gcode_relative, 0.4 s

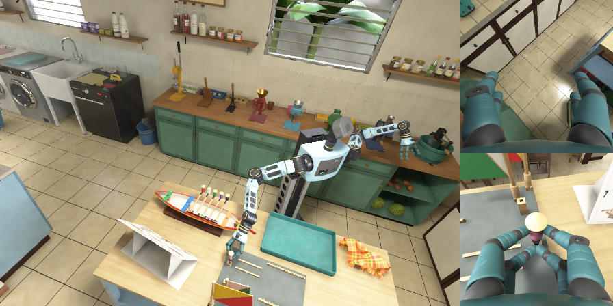R 360 -781 98, 48 -62 -62, -79 -61 0, 15, tips 18 -16 130, 19 16 131, -19 5 130, -19 -5 130. L 231 613 396, 62 11 -78, 8 -99 -7, 112, tips 19 66 131, 19 -66 131, -19 -66 131, -19 66 131. Base. Camera 947 -1137 1358, -71 33 -62, 37 93 8

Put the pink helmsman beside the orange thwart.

T1 G91 G1 X-30.7 Y14.2 Z76.9 A0.2 B0.0 C-0.8 S0.7
